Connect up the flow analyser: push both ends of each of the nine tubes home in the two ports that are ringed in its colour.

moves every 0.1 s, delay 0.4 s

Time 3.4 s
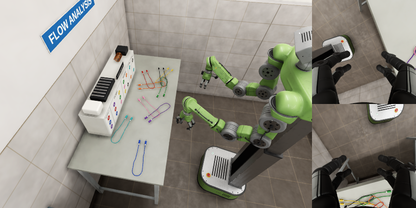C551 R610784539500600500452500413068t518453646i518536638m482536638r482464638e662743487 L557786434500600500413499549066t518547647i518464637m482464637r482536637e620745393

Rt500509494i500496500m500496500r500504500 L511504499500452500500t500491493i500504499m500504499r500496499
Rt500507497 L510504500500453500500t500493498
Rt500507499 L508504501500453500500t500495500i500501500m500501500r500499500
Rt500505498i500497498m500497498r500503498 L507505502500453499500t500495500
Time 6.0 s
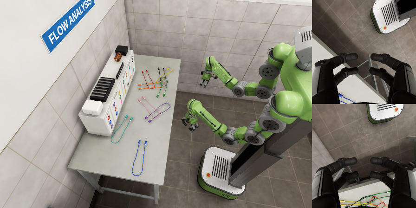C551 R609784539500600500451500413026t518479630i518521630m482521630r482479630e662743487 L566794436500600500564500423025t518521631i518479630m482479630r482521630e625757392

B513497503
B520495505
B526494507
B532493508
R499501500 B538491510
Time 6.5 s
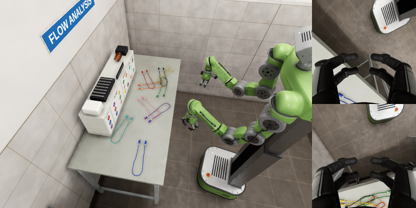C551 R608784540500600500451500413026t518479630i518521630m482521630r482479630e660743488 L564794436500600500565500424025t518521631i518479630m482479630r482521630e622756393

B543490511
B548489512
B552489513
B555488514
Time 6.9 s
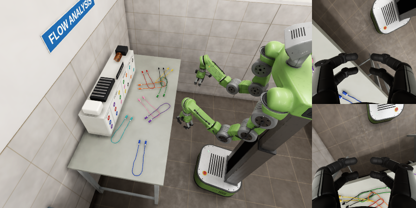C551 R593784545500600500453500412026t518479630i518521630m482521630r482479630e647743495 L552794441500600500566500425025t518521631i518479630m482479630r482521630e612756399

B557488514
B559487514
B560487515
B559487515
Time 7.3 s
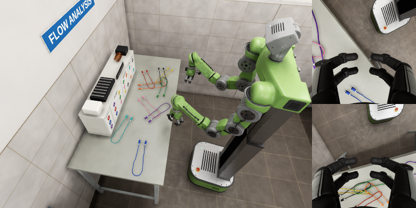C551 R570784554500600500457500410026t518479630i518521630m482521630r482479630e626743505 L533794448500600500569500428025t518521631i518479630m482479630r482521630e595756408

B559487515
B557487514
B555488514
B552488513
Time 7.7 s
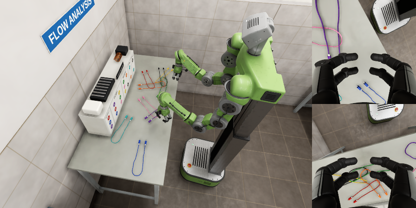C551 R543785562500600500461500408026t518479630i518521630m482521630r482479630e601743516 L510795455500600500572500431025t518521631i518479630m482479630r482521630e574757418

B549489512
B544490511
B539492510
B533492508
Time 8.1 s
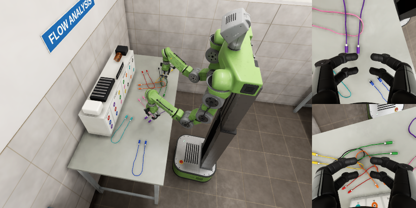C551 R517785569500600500464500407026t518479630i518521630m482521630r482479630e577743526 L489795461500600500575500434025t518521631i518479630m482479630r482521630e554757426

B528494507
B521495505
B514497504
B507498502
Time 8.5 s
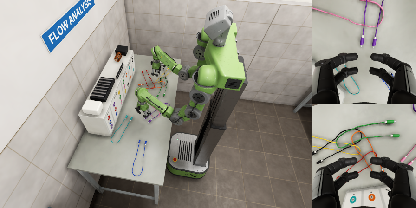C551 R498785574500600500467500406026t518479630i518521630m482521630r482479630e560743532 L473795465500600500577500436025t518521631i518479630m482479630r482521630e539757432

hold
hold
hold
hold
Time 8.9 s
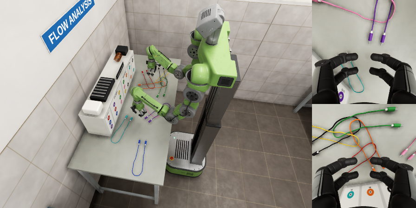C551 R491785575500600500468500405026t518479630i518521630m482521630r482479630e553743534 L467795466500600500578500437025t518521631i518479630m482479630r482521630e534757434

hold
hold
hold
hold
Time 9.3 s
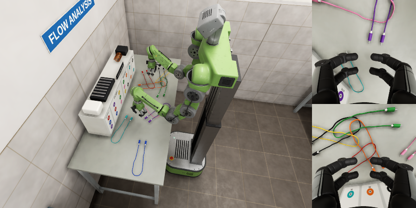C551 R492784575500600500468500405026t518479630i518521630m482521630r482479630e553743534 L468794465500600500578500437025t518521631i518479630m482479630r482521630e533757434

hold
L507503501500502500500
L513509504500505500500
L521516508500509500500
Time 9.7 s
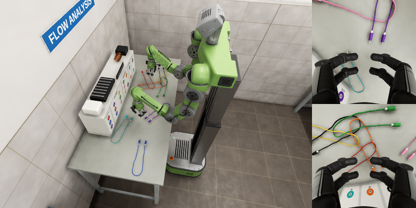C551 R491785575500600500468500405026t518479630i518521630m482521630r482479630e553743534 L467795466500600500578500437025t518521631i518479630m482479630r482521630e533757434

L527521511501511501500
L525519510501508501500
L518512507
L509505503
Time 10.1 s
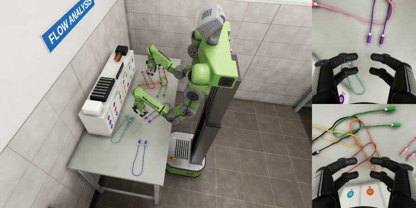C551 R491784575500600500468500405026t518479630i518521630m482521630r482479630e553743534 L472798468500600500573500432025t518521631i518479630m482479630r482521630e537758433

hold
hold
L500500499
hold
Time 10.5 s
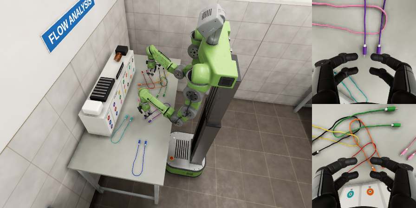C551 R491784575500600500468500405026t518479630i518521630m482521630r482479630e553743534 L479804471499600500568501427025t518521631i518479630m482479630r482521630e543760431

L501500500
L504506503
L508515507
L512527511
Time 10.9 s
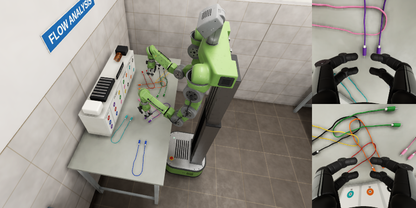C551 R491785575500600500468500405026t518479630i518521630m482521630r482479630e552743534 L479804471500600501568501427025t518521631i518479630m482479630r482521630e543760431

L512535513
L509533509500500500500
L505524504
L503513501
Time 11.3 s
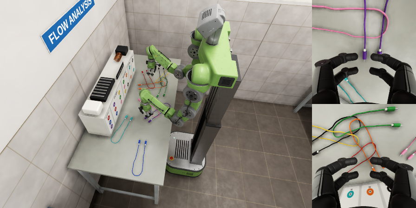C551 R491784575500600500468500405026t518479630i518521630m482521630r482479630e553743534 L482810474500600500568500427025t518521631i518479630m482479630r482521630e545761431

hold
L500501500
L498502501
hold
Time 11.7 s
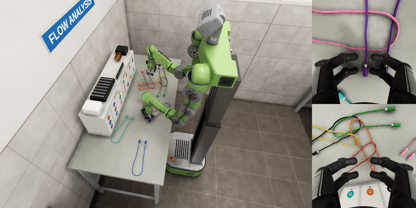C551 R491785575500600500468500405026t518479630i518521630m482521630r482479630e553743534 L484821477500600500568500427025t518521631i518479630m482479630r482521630e546762431

hold
hold
Lt500494500i500505500m500505500r500495500
hold
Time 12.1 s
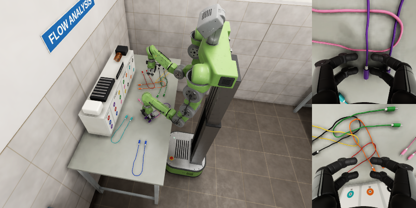C551 R491784575500600500468500405026t518479630i518521630m482521630r482479630e553743534 L484822477500600500568500427025t518521630i518479630m482479630r482521630e546762431

hold
Lt500497500i500505500m500505500r500495500
Li500505500m500505500
Lt500498500r500495500
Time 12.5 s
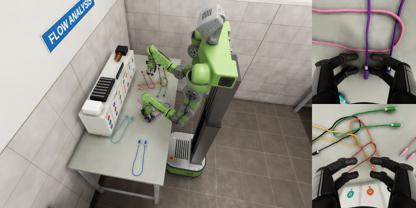C551 R491784575500600500468500405026t518479630i518521630m482521630r482479630e552743534 L484822477500600500568500427018t518517630i518482630m482482630r482518630e546762431

Lt500497500i500505500m500500501r500500501
Lt500496500i500505500m500499500r500501500
Lt500496500i500505500r500501500
Lt500496500i500505500
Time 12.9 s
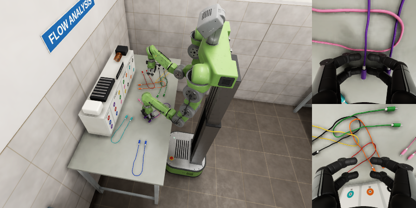C551 R491784575500600500468500405026t518479630i518521630m482521630r482479630e552743534 L484822477500600500568500427010t518514630i518488630m482487631r482514630e546762431

Lt500496500i500505500
Lt500496500i500505500
Lt500496500i500506500
Lt500495496i500509494m500508496r500492496
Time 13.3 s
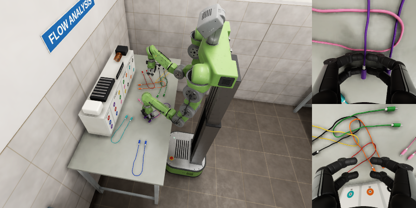C551 R491784575500600500468500405026t518479630i518521630m482521630r482479630e552743534 L484822477500600500568500427001t518510631i518492631m482486631r482514630e546762431

Lt500484487i500524480m500524483r500475483
Lt500475477i500534463m500534469r500465469
Lt500474475i500535460m500535465r500465465
Lt500475477i500534462m500535467r500465467
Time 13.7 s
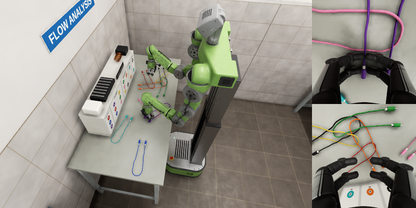C551 R491784575500600500468500405026t518479630i518521630m482521630r482479630e552743534 L484822477500600500568501427000t518509632i518494632m482487630r482514630e546762431

Lt500477479i500534464
Lr500465468
hold
hold
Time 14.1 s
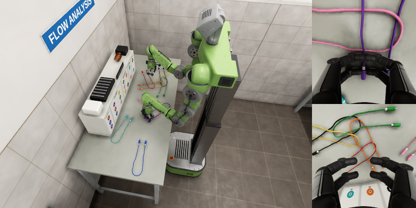C551 R491784575500600500468500405026t518479630i518521630m482521630r482479630e552743534 L484822477500600500568500427000t519505628i518496628m482489628r482511628e546762431

hold
Lt500488506i500510501
Lt500505512i500485510
L501500499t500517511i500484510
Lt500526507i500484508
Lt500529505i500483507m500536467
Lt499526502i500478507
Lt499524499i500474507
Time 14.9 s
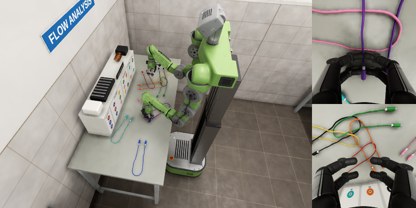C551 R491784575500600500468500405026t518479630i518521630m482521630r482479630e552743534 L483821478499600501568501427000t519505636i518490636m482489628r482510628e545762431

Lt500514497i500474506
hold
Li500492506
Li500495506
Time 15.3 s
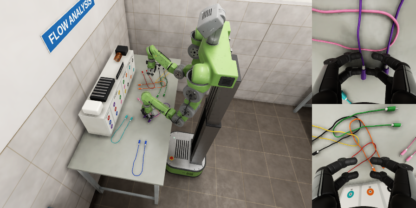C551 R491785575500600500468500405026t518479630i518521630m482521630r482479630e552743534 L483820478500600501568501427029t518530636i518486637m482488629r482510629e545762431

Li500496506
hold
L503502497i500492507
L503496496i500489507
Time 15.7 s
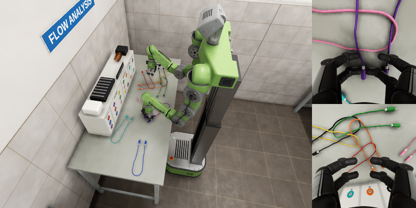C551 R491784575500600500468500405026t518479630i518521630m482521630r482479630e552744534 L483821478499600501568501427037t518538633i518485636m482488629r482510629e545762431

L503484498499501500500
L502467501499502500500i500488506
L503452506500505500500i500491505
L505444509500508500500
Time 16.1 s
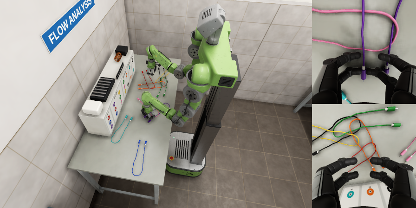C551 R491785575500600500468500405026t518479630i518521630m482521630r482479630e552744534 L484820477500600501568501427038t518538633i518484639m482489629r482510629e546762431

L506445511500509500500
L506455512500508499500i500500501
L505465511499506499500i500501500
L505469510499506499500
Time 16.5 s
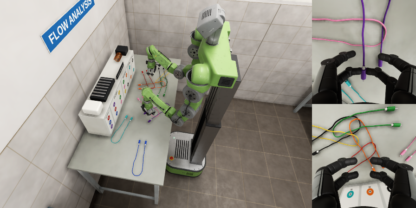C551 R491785575500600500468500405026t518479630i518521630m482521630r482479630e552743534 L485802479499600501563501422051t518538633i518470646m482489629r482510629e544760433

L506464511500507500500
L507456514500508500500
L507451516503508504500
L507450517511508512500e511482495
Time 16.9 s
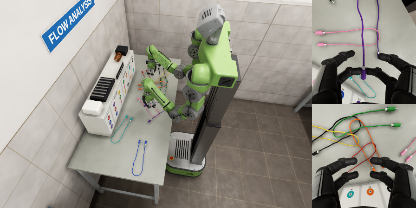C551 R491785575500600500468500405026t518479630i518521630m482521630r482479630e552743534 L486786484500600500555500417051t518538633i518470647m482489629r482510629e541752437

L507450518518509520500e519498485
L506450519522509523500
L506449519522509523500
L507447518520509521500
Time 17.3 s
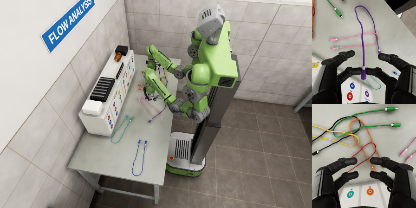C551 R491785575500600500468500405026t518479630i518521630m482521630r482479630e553743534 L489768491493600506545509411051t518538633i518470647m482489629r482510629e542739438

L508447517517509519500
L507446516515509517500e503501500
L506445514513509516500e498498504
L506442511511509516500e494495510
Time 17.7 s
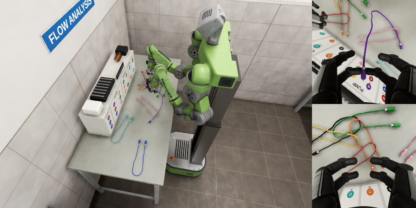C551 R491784575500600500468500405026t518479630i518521630m482521630r482479630e552744534 L491746500465586537524546415051t518538633i518470647m482489629r482510629e549744433

L504441507510508516500
L502440503509507516500
L501441501508506516500
L501442499507505516500
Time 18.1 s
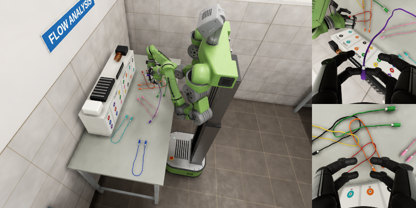C551 R491785575500600500468500405026t518479630i518521630m482521630r482479630e552744534 L492723507453567557500564424051t518538633i518470647m482489629r482510629e548743435

L500442498506505516500
L500445498504504514500
L500453499502503511500
L501467499502502508500
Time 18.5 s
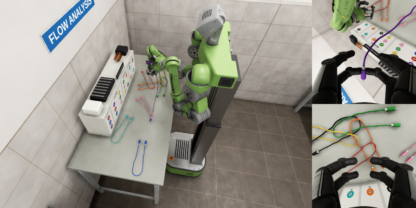C551 R491785575500600500468500405026t518479630i518521630m482521630r482479630e552744534 L493698508445549568478570432051t518538633i518470647m482489629r482510629e544738441

L501481498501501505500
L501492498
hold
hold
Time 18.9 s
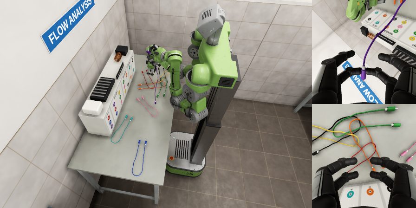C551 R491785575500600500468500405026t518479630i518521630m482521630r482479630e552744534 L492678508442537572463568436051t518538633i518470647m482489629r482510629e540730447

hold
hold
hold
hold
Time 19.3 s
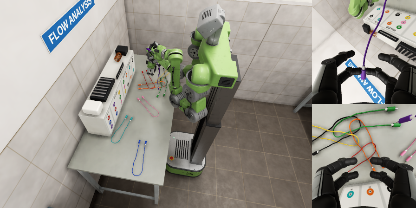C551 R491784575500600500468500405026t518479630i518521630m482521630r482479630e552744534 L492676508441536573462567436051t518538633i518470647m482489629r482510629e539729448

hold
hold
hold
hold
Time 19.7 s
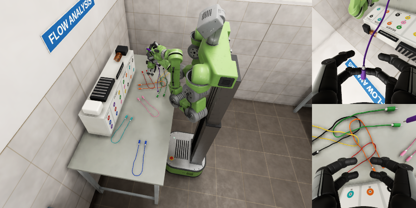C551 R491785575500600500468500405026t518479630i518521630m482521630r482479630e552744534 L492677508441536573462567436051t518538633i518470647m482489629r482510629e539729448

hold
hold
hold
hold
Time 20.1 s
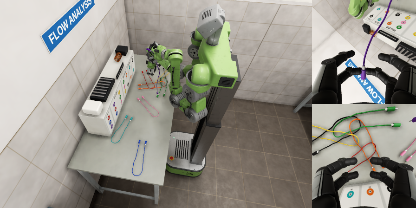C551 R491784575500600500468500405026t518479630i518521630m482521630r482479630e552744534 L492677508441536573462567436051t518538633i518470647m482489629r482510629e539729448

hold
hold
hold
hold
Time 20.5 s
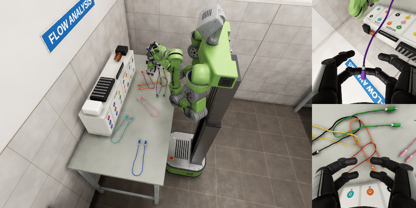C551 R491785575500600500468500405026t518479630i518521630m482521630r482479630e552744534 L492677508441536573462567436051t518538633i518470647m482489629r482510629e539729448

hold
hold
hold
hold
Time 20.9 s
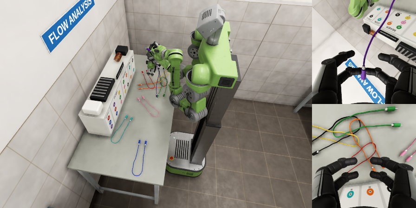C551 R491785575500600500468500405026t518479630i518521630m482521630r482479630e552744534 L492677508441536573462567436051t518538633i518470647m482489629r482510629e539729448

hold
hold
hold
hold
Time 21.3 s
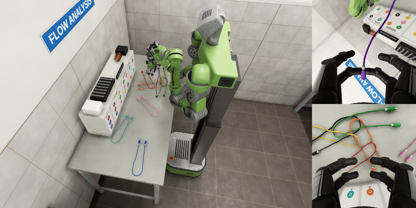C551 R491785575500600500468500405026t518479630i518521630m482521630r482479630e552744534 L492677508441536573462567436051t518538633i518470647m482489629r482510629e539729448

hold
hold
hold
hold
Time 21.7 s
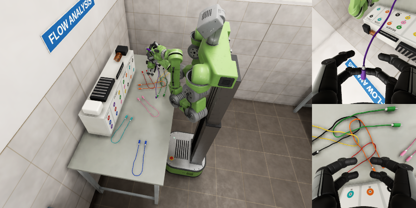C551 R491785575500600500468500405026t518479630i518521630m482521630r482479630e552744534 L492677508441536573462567436051t518538633i518470647m482489629r482510629e539729448

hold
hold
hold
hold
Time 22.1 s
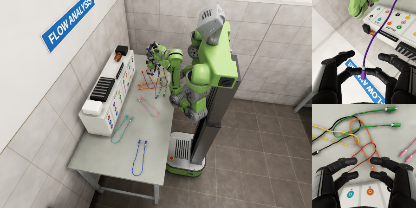C551 R491785575500600500468500405026t518479630i518521630m482521630r482479630e552744534 L492677508441536573462567436051t518538633i518470647m482489629r482510629e539729448

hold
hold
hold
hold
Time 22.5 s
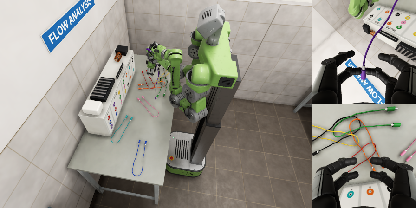C551 R491785575500600500468500405026t518479630i518521630m482521630r482479630e552744534 L492677508441536573462567436051t518538633i518470647m482489629r482510629e539729448

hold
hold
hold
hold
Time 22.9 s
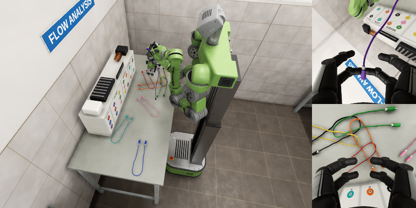C551 R491785575500600500468500405026t518479630i518521630m482521630r482479630e552744534 L492677508441536573462567436051t518538633i518470647m482489629r482510629e539729448

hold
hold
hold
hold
